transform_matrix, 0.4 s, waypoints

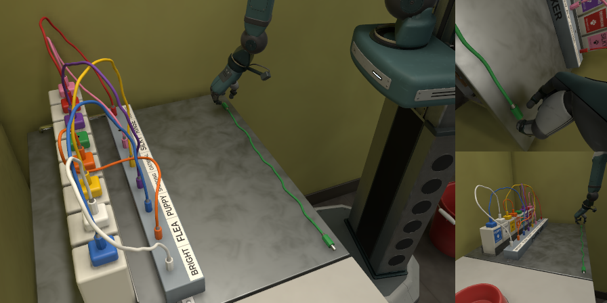R 458 -221 42, -15 -46 -88, 93 23 -28, 15, tips 15 26 124, 15 68 125, 6 43 74. Base. Camera 636 862 726, -13 -76 -64, -99 16 1
matrix: -0.333 0.932 -0.145 0.458 0.857 0.235 -0.458 -0.221 -0.393 -0.277 -0.877 0.042; gripper: 0.015; thumb: 0.015 0.026 0.124; index: 0.015 0.068 0.125; middle: 0.006 0.043 0.074
base: 0.000 0.000 0.000

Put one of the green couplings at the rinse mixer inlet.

matrix: -0.333 0.932 -0.146 0.459 0.857 0.234 -0.459 -0.221 -0.393 -0.277 -0.877 0.023; thumb: 0.014 0.026 0.124; index: 0.015 0.067 0.125
